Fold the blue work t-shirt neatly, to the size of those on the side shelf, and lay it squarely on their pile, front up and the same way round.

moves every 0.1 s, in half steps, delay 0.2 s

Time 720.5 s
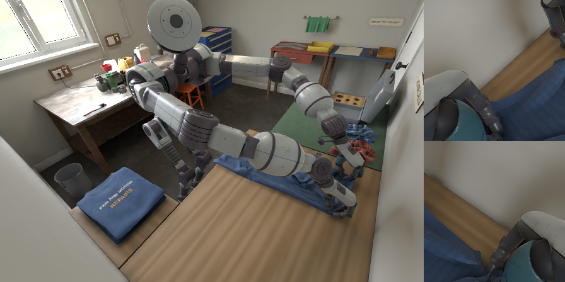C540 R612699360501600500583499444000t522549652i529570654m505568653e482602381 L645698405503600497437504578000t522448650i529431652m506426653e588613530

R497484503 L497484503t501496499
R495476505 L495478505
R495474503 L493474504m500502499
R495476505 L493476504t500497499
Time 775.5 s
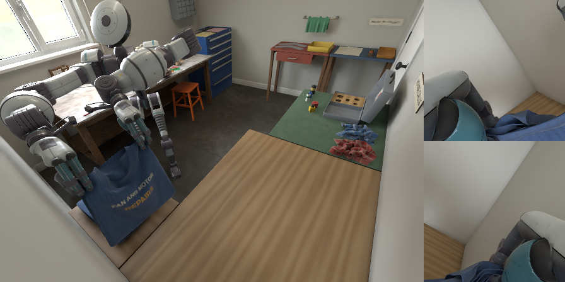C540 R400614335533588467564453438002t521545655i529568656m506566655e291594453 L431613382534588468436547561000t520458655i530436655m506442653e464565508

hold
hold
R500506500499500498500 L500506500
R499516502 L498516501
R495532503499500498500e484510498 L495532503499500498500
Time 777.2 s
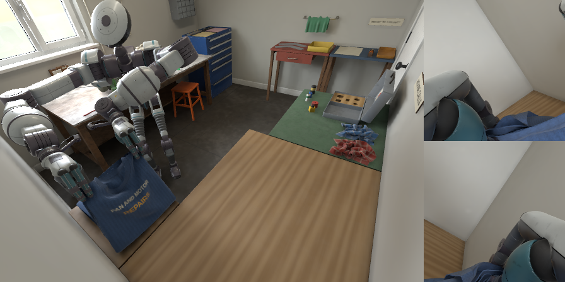C540 R383637347540583461559444442002t521545655i530568656m506566655e260604458 L413637394541583461440556557000t520457654i530436655m506442653e459573502

R454546531497498497500 L452544532497500495500e471520477
R452542530495500495500 L452542530495500495500e467520476
R452546530495500495500 L452544530495498495500e467524476
R453548528495500495500 L455546529497498495500e465526476
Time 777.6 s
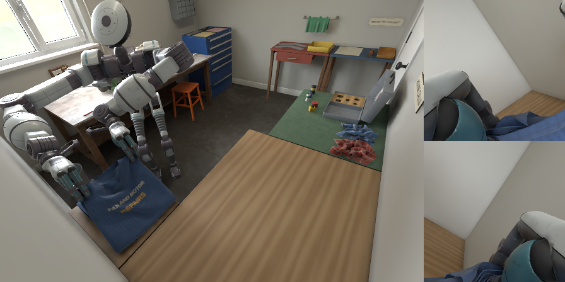C540 R373646353543580458558441444002t521545655i530568656m506566655e247612463 L404646400543580459442560555000t520457654i530436655m506442653e453577497

R457544527495500495500 L455546527495500495500e465530476
R459548528495500495500 L457548527495500495500e460532474
R459550528493498494500 L457552527496500493500e458534474
R458552525494500492500e473536522 L459552526494500492500e457536475
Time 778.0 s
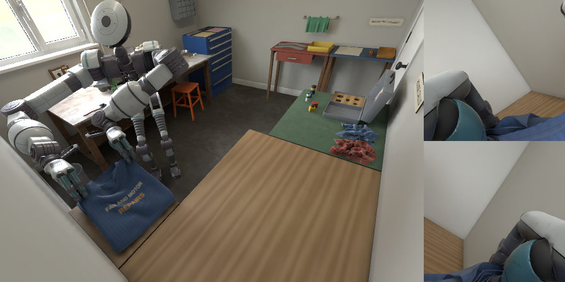C540 R364655359545577455555436446002t521545655i530568656m506566655e236625470 L394655406546577456444564553000t520457654i531436655m506442653e446582493

R459554526494500492500e467570543 L459552526494500492500e456540477
R465544521494500492500e475578545 L465544521493500494500e460536480
R469550522495500495500e480574540 L472544519495498495500e465534484
R476532512495500495500e486546529 L477532514497500495500e468520487
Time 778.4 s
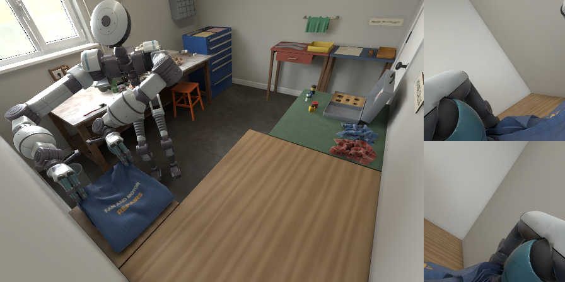C540 R356664364549573452552431449002t521545655i530568656m506566655e229636478 L386665411550573452447569550000t520457654i531436655m506442653e437590488

R485526510497500497500e492532521 L485524510497500495500e472506490
R490514506e496520513 L492512506e479498494
R497506503498500499500e498510506
Re500502500
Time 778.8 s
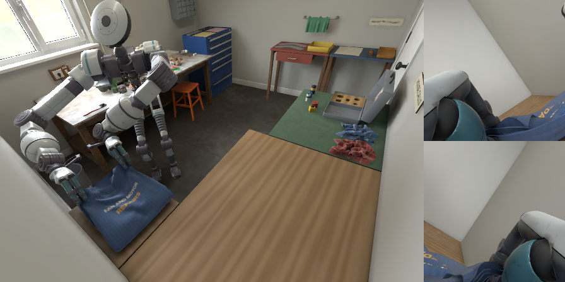C540 R351672368551570450550428451002t521545655i530568656m506566655e226647484 L381672415552569451450572548000t520457654i531436655m506442653e431594485

hold
L500500500
hold
hold
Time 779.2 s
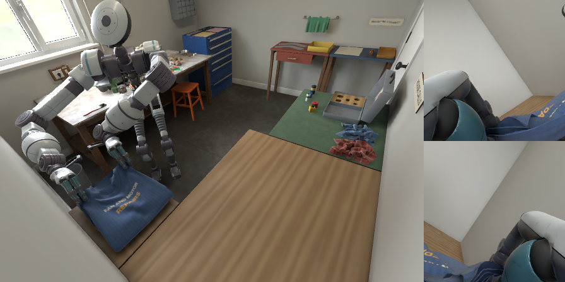C540 R350673368551569449550428452002t521545655i530568656m506566655e226648485 L381673415553569450450572547000t520457654i531435655m506442653e429594485

hold
L498500501
hold
hold
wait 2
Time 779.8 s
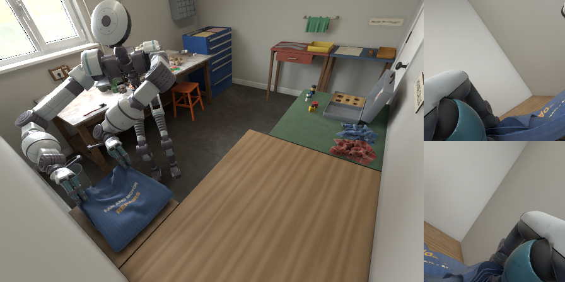C540 R350673368551569449550428452002t521545655i530568656m506566655e226648485 L380673415553569451450572547000t520457654i531435655m506442653e429595485

R495504503 L496506501e488494497
R492510506499500498500 L493512504498500499500e471486494
R487518509497500495500 L487518511497498497500e459486491
R483520510495500495500 L484518512495498495500e449482490
R482532514495500496500 L483528516497498495500e439484489
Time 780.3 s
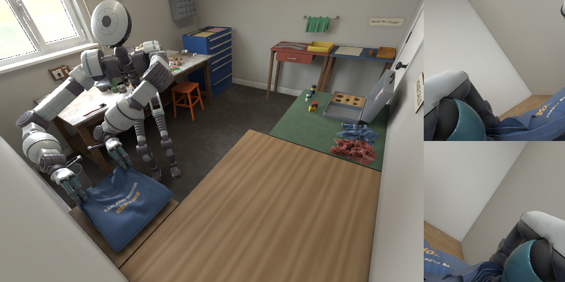C540 R349675369552569449549427452002t521545655i530568656m506566655e225649486 L380675416553568450450573547000t520457654i531435655m506442653e427594484

R483518510493500494500 L482518512495498495500e440480491
R482528514 L484524514497498495500e440494491
R482528512497500495500 L484526514497498495500e440494493
R483524510495500496500 L484522512497496497500e443496494
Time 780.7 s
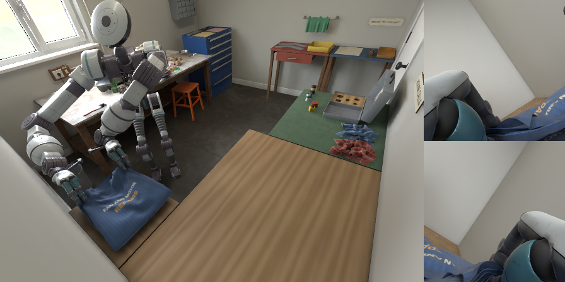C540 R346679371555565447546424455002t521545655i530568656m506566655e224656491 L376680418556565448452576544000t520457654i531435655m506442653e415590482

R482526512495500496500 L482524514499496498500e445502495
R485522510 L486520513499498498500e457504496
R490512506499500498500 L489510509499498498500e467496499
R495502503 L495506505
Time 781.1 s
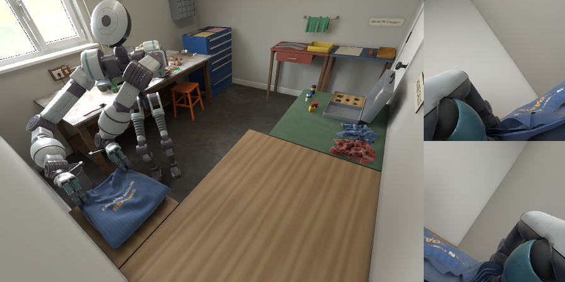C540 R342685374556562445545422457002t521545655i530568656m506566655e223662496 L373685421558562448453578541000t520457654i531435655m506442653e404590481

hold
hold
R500502500
hold
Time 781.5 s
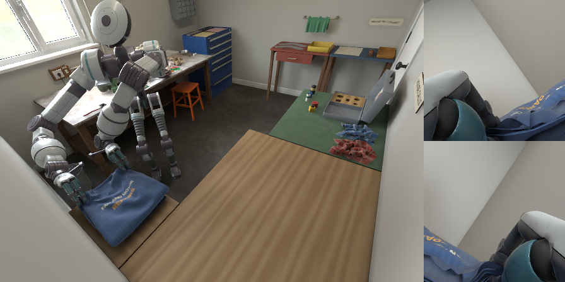C540 R341686374556561445544421457002t521545655i530568656m506566655e222664498 L372686422559561448453579540000t520457654i531435655m506442653e399590481

R500500500
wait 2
Rm500493496 L500498500
R500498500t501514495i500493497m500500498 Lt503485495i499502499m500494500
R500496500t500497498i500511500m500511499 L500496500t502502498i499490500m500482502
R501494498t500486499i500516500m500513499 L502496501t502512499i499481499m500477502
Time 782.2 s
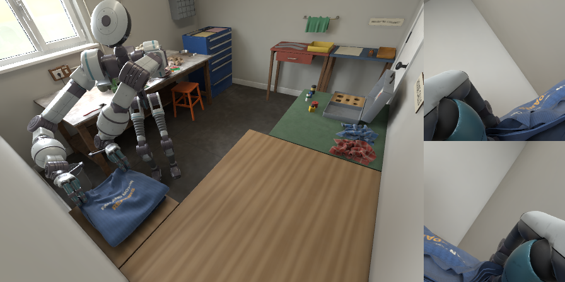C540 R341686374556562445544421457002t521545655i530568656m506566655e222664498 L372686422559562448453579540000t520457654i531435655m506442653e399590481

R502496499t500484499i500519500m500516500 L502494499t502515500i500482499m501483501
R502496499i500510499 L502496499t501513500i500485498m501486500
R502496501t500495500i500502499m500505500 L501496498t500505500i500495499m500493500
R500496500t500499500 L500498500i500500499
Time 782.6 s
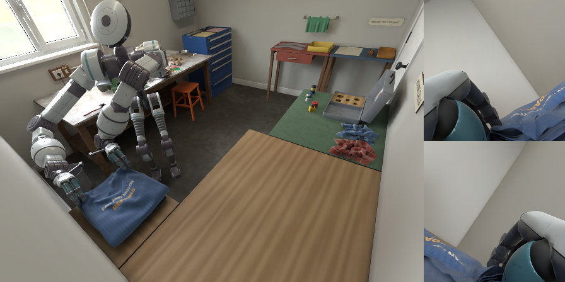C540 R341685374556561445544421457027t521535654i530583656m506580654e222663497 L372685422559562448454579540025t522465653i530419655m506421654e400589481

Rt500501500 Li500502500
R500498500 L500498500m500501500
R500498500 L500498500
hold
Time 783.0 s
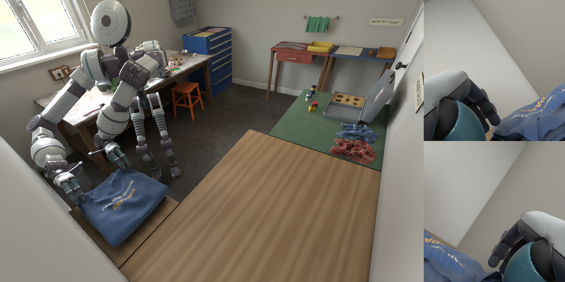C540 R342684374556562445544421457035t521530653i530586655m506585654e222663497 L372684422559562448454579540035t522470653i530414654m506414654e400589481

Lt500499500
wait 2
R495500503 L497500503
R492500506 L492500506500502500500
R485500508 L485500510e487492501
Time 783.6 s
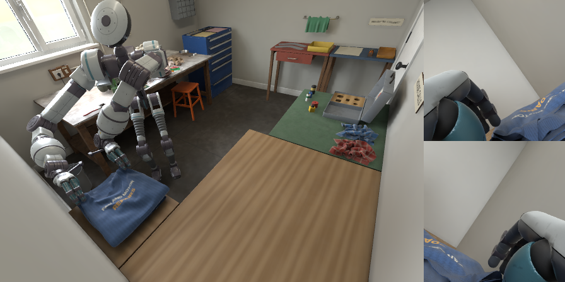C540 R342684374556561445544421457034t521531653i530586655m506585654e222663497 L372684422559562448454579540034t522469653i530415654m506415654e400589481

R482500512 L480500513500504500500e481490501
R475500516502500501500 L475500516502506501500e481490501
R472498519 L472498519502506501500e484492500
R467498522501500502500 L469498522501506502500e482494499
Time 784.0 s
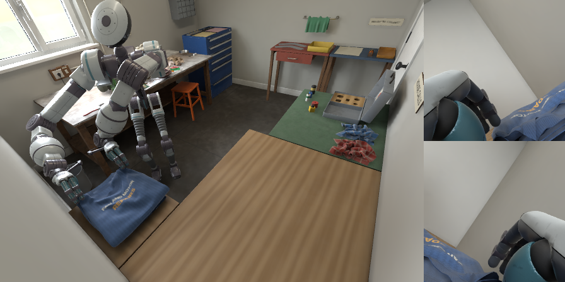C540 R338684376556562445544421457034t521531653i530586655m506585654e220663499 L369684424558562447454579542034t522469653i530415654m506415654e398588481

R464502523 L466500524501506502500e479494502
R464498523501500502500e482492514 L466500524501508502500e477490502
R464502525503498503500e465474521 L464500525502508501500e477492502
R462498525e463468521 L464498525502508501500e477492502
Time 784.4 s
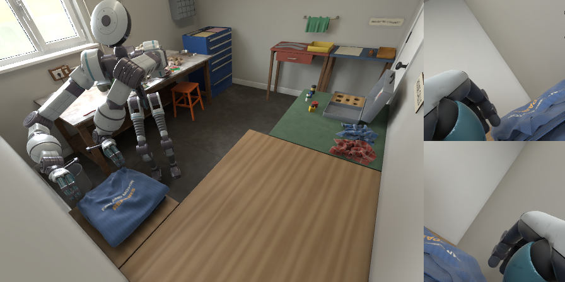C540 R332684381555563445545422456034t521531653i530585655m506585654e214660504 L362684428554563445455578545034t522469653i530415654m506415654e394586482

R460496524502500501500e462468525 L464498525504506501500e477492502
R467498522502500501500e471478521 L467496522503506503500e481490503
R472492519501500502500 L472492519501506502500e482490503
R479492515 L479492515e489486503
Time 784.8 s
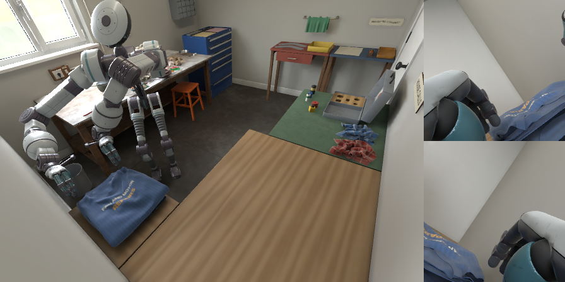C540 R324684386555564447546423455034t521531653i530585655m506585654e207655509 L355684434551565443457576548034t522469653i530415654m506415654e389585482

R487494511 L487492511502502501500
R493494504 L493494504500502500500
hold
R500500500
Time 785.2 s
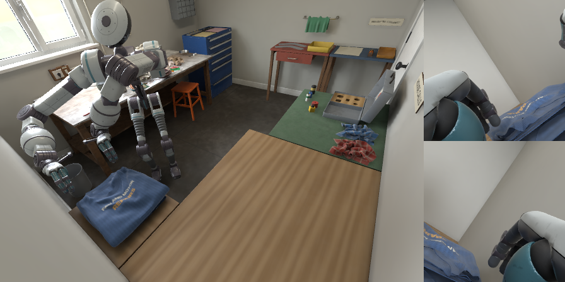C540 R320682389554565447547424455034t521531653i530585655m506585654e203652512 L351682437549565442458576550034t522469653i530415654m506415654e386582483

hold
hold
hold
R498500499
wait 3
R498490501503500503500 L499490504504500501500
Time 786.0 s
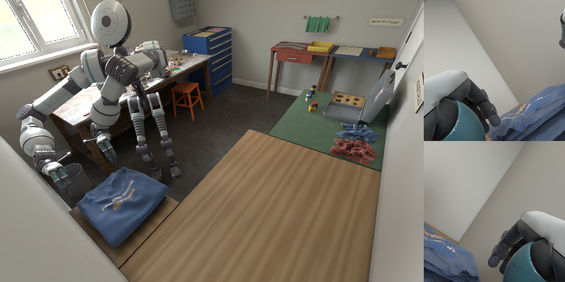C540 R320682389554565447547424455034t521531653i530585655m506585654e203651512 L351682437548565442458576550034t522469653i530415654m506415654e386582483

R495480505505500504500 L498480508505500504500
R493464510507500506500 L497464512507500506500e537480502
R494460515508500508500 L496458513508500508500e547476503
R492454512507500510500 L499456512510500509500e551478504
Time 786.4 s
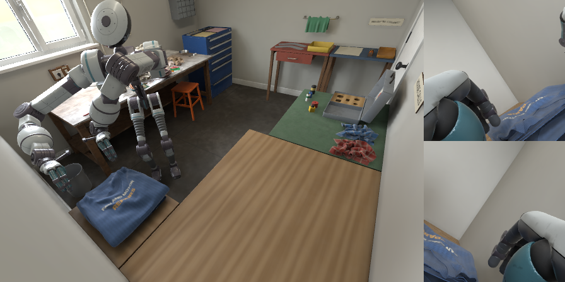C540 R319679389553567448548426453034t521531653i530585655m506585654e201648512 L350680438547567443457574552034t522469653i530415654m506415654e387580483

R494460513510500509500 L501460511508500508500e546480505
R493460510510500509500 L502462509509500507500e546484505
R495462509508500508500e488430490 L502462507509500507500e549488503
R496464507508500508500e492440492 L504462507508500508500e553490504
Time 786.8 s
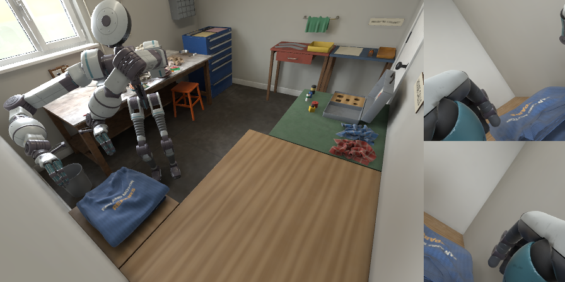C540 R317671392548573452552432449034t521531653i530585655m506585654e198634510 L350671441543573448453568556034t522469653i530415654m506415654e397576484

R502466509508498508500e496450491 L505462505508500508500e550490506
R503460505508498508500e498456493 L507462506509500507500e548490507
R506456508511500511500e501460490 L509456507512500510500e557488510
R508444508515500514500e503460488 L515444506513500512500e559464521
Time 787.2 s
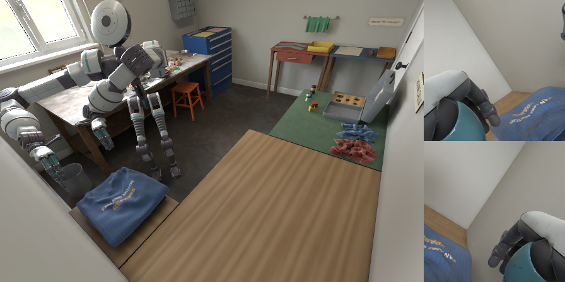C540 R317663394544579457557438445034t521531653i530585655m506585654e196621509 L350663442539579453450561561034t522469653i530415654m506415654e407574485

R512434510516498517500 L519434507517500515500e553430534
R514430510516496517500 L521432508518498516500e544414542
R514430510516496517500 L520432510518498516500e555428542
R514432508516498517500 L521432508518498516500e566452539
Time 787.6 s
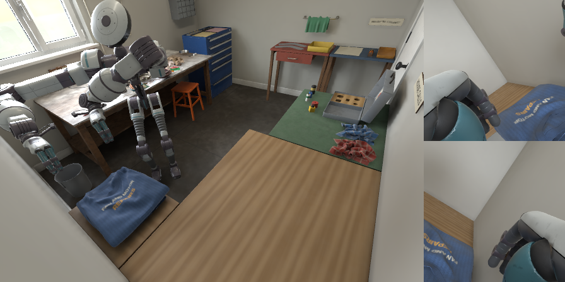C540 R318652396536587465563450440034t521531653i530585655m506585654e196614506 L353652444532587461445550566034t522469653i530415654m506415654e419566489

R515434506517498519500 L522434504518498516500e573472535
R518436503517498519500 L524436503518498518500e571476537
R518434503517498519500 L525436501518500518500
R518436503517498519500 L523436500520500516500
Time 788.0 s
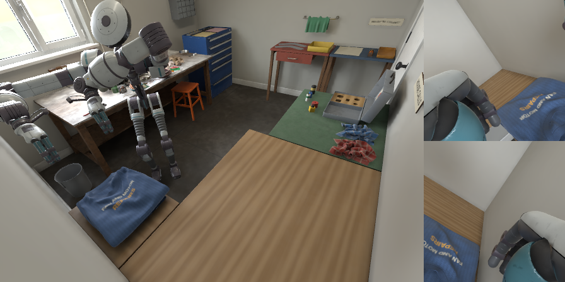C540 R320638398525594477569466436034t521531653i530585655m506585654e200609500 L357639446523594474439535571034t522469653i530415654m506415654e431555497

R518436501517498521500 L523438500520500516500
R520440495517498521500 L526438497520498518500
R524440494517498521500e556456447 L529440494520498518500e555492534
R527442493517498521500e562452449 L532442490520498518500e549494532
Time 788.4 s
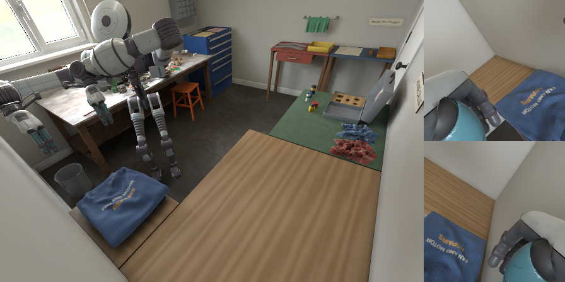C540 R324626399513599489573483434034t521531653i530585655m506585654e208603491 L362626447511599487436517575034t522469653i530415654m506415654e445552503

R529440492517498521500e568450449 L534442491518498518500e546498529
R530442490517498521500 L534442491518500518500e544504527
R528448489515498519500 L532448488518500518500e537504523
R526458491514498516500 L528456489517500515500
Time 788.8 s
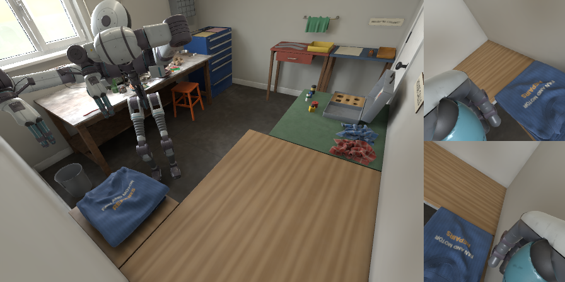C540 R328613398499600502576502435034t521531653i530585655m506585654e220594480 L368613446499600501434498575034t522469653i530415654m506415654e455551510

R519466491511500513500 L521466491513498512500
R514476494507500510500 L514474494508498508500
R507484496504500507500 L509486496505500504500
hold
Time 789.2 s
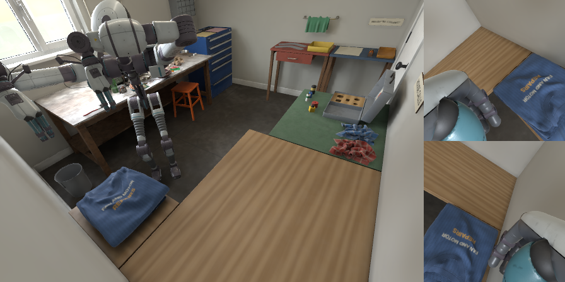C540 R333605396488599511575516436034t521531653i530585655m506585654e233585472 L373605444488599513434483574034t522469653i530415654m506415654e462552513

hold
L498500499500500500500
hold
hold
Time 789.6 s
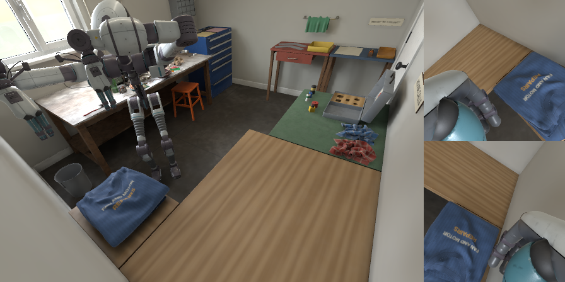C540 R333604396486598513575519437034t521531653i530585655m506585654e237584471 L373604444488598514435481573034t522469653i530415654m506415654e463552514

hold
R501500498
L501500498
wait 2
R501502498 L500502500
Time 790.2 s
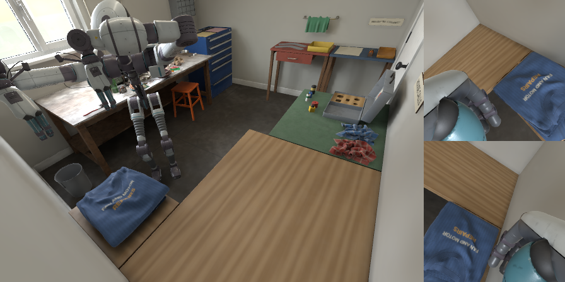C540 R333604396486598512575519437034t521531653i530585655m506585654e237584470 L373604444488598514435481573034t522469653i530415654m506415654e463552514

R503512497 L501510498
R504522495498500499500 L502522494498500499500
R505536491499502498500 L502536486499502498500
R506548485497502497500 L501548482497502497500
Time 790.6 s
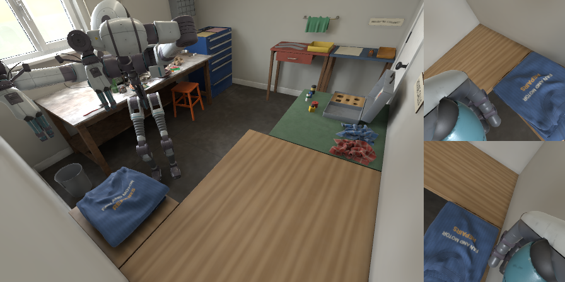C540 R334605396486598512575519436034t521531653i530585655m506585654e237584470 L373605443488598514435481573034t522469653i530415654m506415654e463553514

R510564480497504495500e492524500 L501562475497504497500e496524484
R512572479497504495500 L501570473495504496500e498526485
R512576479495504495500 L502574471495504496500e497534481
R513576477495504495500 L502574469495504496500e497534481
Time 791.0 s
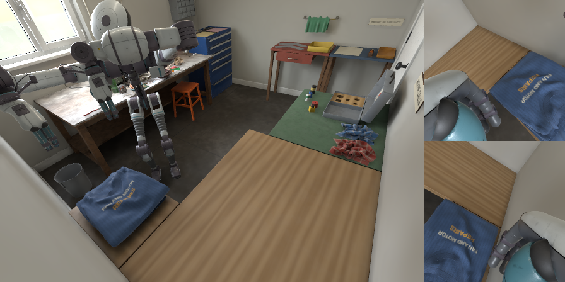C540 R335616392488599511574516434034t521531653i530585655m506585654e236588470 L374616439490599512436484575034t522469653i530415654m506415654e462557511

R511578474495504495500 L503576468495504496500e495534480
R513576475495504495500 L501576467495504496500e493534479
R515576475493504494500 L499576466495502496500e493536479
R518576474493502494500 L499574466493502496500e488534478
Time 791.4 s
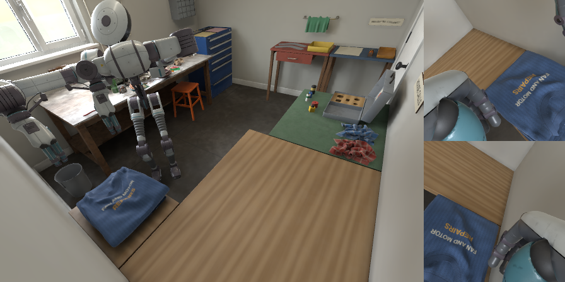C540 R338632387492599508573512432034t521531653i530585655m506585654e236595469 L374631432493599509438489577034t522469653i530415654m506415654e461564507

R518576472493502494500 L500574465493502496500e486536477
R519574470494502492500 L498572462491502495500e484536477
R521574471492502492500 L498574462491500493500e480536476
R521574471492500492500 L498574462490500493500e476536475
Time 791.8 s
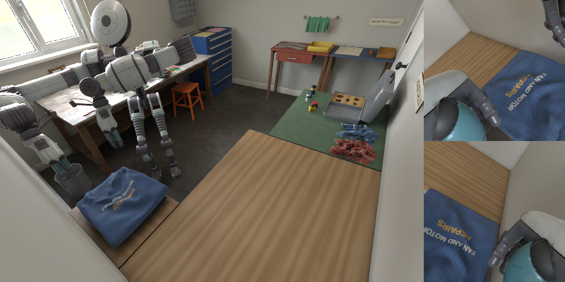C540 R342647381496600504572506430034t521531653i530585655m506585654e237602468 L374646425496600505439493579034t522469653i530415654m506415654e459571502

R518576474491500493500 L497576466491500493500e479536478
R517576478491500493500 L498574470491500495500e477540477
R513578485 L500578479e485542481
R509578490497500497500 L500576485494500498500e488540484
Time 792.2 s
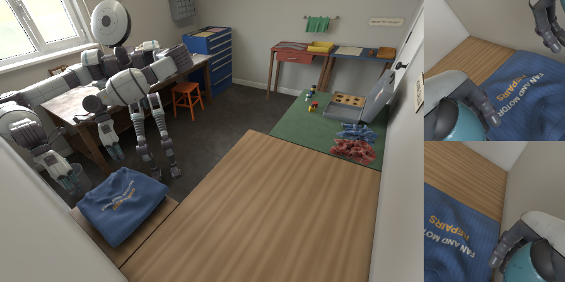C540 R346662375501600499571499430034t521531653i530585655m506585654e239610467 L374662417501600500439501579034t522469653i530415654m506415654e454578497

R504566493 L498568493e491536487
R500564500e502526501 L499562502e494536490
R499544502e502520501 L499544502
R499526502 L500526500
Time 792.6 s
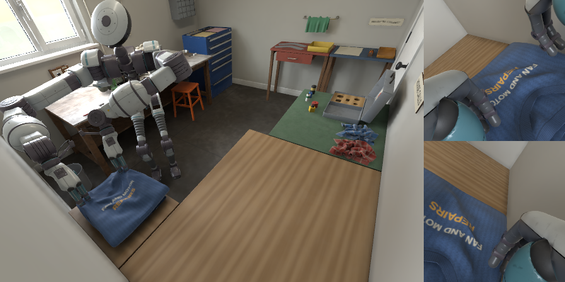C540 R347678373502600498571497430034t521531653i530585655m506585654e241617467 L374677414502600497439504579034t522469653i530415654m506415654e451587494

R501520504 L501520504
hold
hold
L500500500
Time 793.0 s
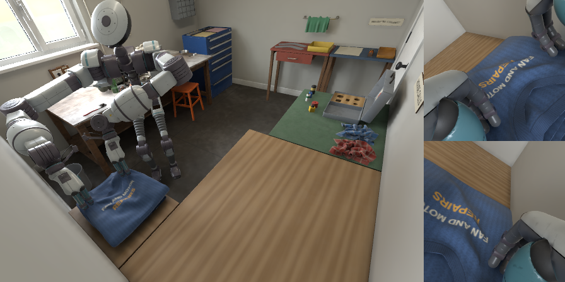C540 R347683373502600497571496430034t521531653i530585655m506585654e241620467 L374683414502600497439504579034t522469653i530415654m506415654e450591493

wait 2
R500510500 L500510500
R500518500 L500518500
R500524500 L500524500
R498520499 L500520500
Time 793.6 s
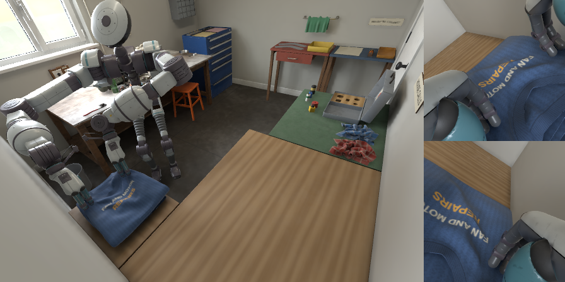C540 R347684373502600497571496430034t521531653i530585655m506585654e241620467 L374684415502600497439504579034t522469653i530415654m506415654e450591493

R498514499 L500512500
L500504500
R500500500
Lm500499500
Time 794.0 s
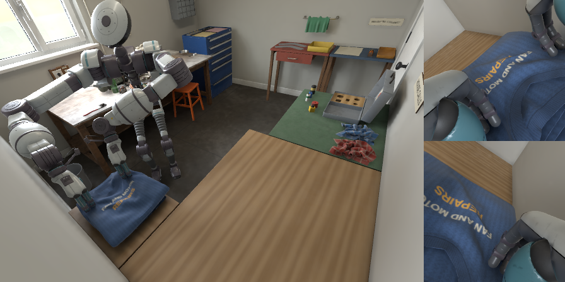C540 R347688373503600497571496430034t521531653i530585655m506585654e241622467 L374687414502600497439504579034t522469653i530415654m506415654e450594492

Li500500501
R500504500 L500504500
R500506500 L500506500t499501500
R498508501 L497508503
R493506502 L495508505
R490506506t501499500 L491506510502500501500e496494499
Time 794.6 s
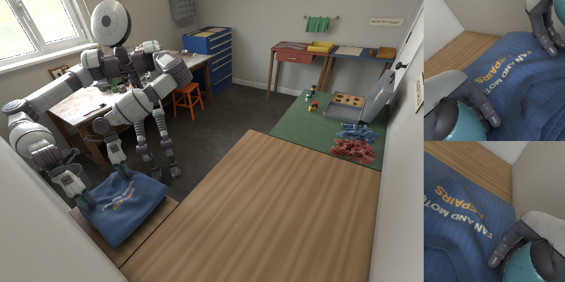C540 R347688373502600497571496430034t521531653i530585655m506585654e241622467 L374687415502600496439504579034t522469653i530415655m506414654e450594492

R487504509 L488506513t499502501
R487504511 L486506515i500501499m500501500
R485506510t500498501 L486506515t499503501
R490504506t500498501i500499499m501499500 L489506511
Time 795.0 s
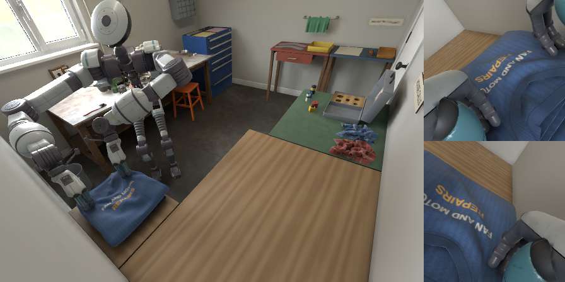C540 R346688374503600497572496430034t522532653i530586655m506586654e240622468 L373687416502600497439504579034t521468653i530414655m506414654e449593492

Rt500498501 Lt500504501
Rm500498500 Lm500502500
Ri500499500 Lt500505501
Rt499498500
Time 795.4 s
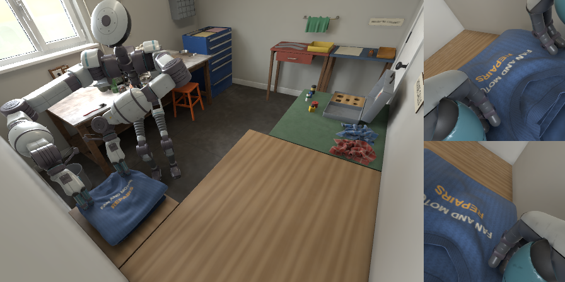C540 R344688376503600497571496430034t522531654i530585654m506586654e238622469 L371687418502600497439504579033t521467653i530414654m506414654e449594492

R495504503 L496506505t501506500i500502500
R493504504 L494504507m500502500
R488504505 L491504510
R486504506 L486504513t500505501
R483504508 L486504515
